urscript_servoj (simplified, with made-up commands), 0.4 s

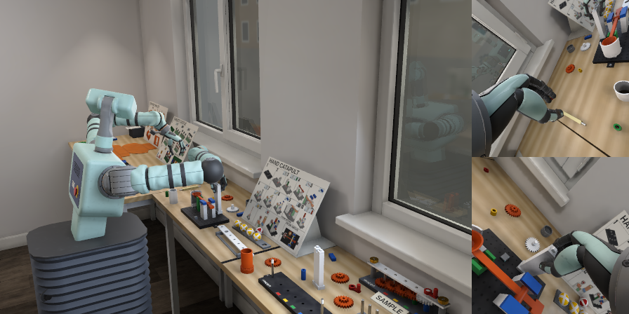R joints 99 46 -76 108 86 -93 112, 543 -30 127, -5 4 -100, 100 7 -4, 11, tips 14 29 104, 19 54 104, 4 53 102. L joints 86 107 -67 112 126 -60 13, 499 354 217, 0 0 -100, -87 50 0, 25, tips 13 -21 105, 18 -58 105, 4 -58 105. Torso joints 167. Base. Camera -231 -1771 816, 43 86 -27, 89 -46 -3
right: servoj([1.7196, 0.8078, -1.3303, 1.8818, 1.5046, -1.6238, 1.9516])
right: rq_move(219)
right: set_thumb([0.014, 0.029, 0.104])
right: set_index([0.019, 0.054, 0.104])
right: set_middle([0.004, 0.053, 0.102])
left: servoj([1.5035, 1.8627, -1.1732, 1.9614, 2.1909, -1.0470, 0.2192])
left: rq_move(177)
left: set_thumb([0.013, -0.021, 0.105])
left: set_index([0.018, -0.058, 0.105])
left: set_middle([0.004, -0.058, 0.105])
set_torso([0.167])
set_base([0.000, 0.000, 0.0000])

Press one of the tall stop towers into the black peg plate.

right: servoj([1.7148, 0.8058, -1.3335, 1.8856, 1.4961, -1.6228, 1.9575])
right: rq_move(255)
right: set_thumb([0.014, 0.040, 0.100])
right: set_index([0.018, 0.048, 0.103])
right: set_middle([0.004, 0.051, 0.102])
left: rq_move(178)
set_base([0.000, 0.000, 0.0001])
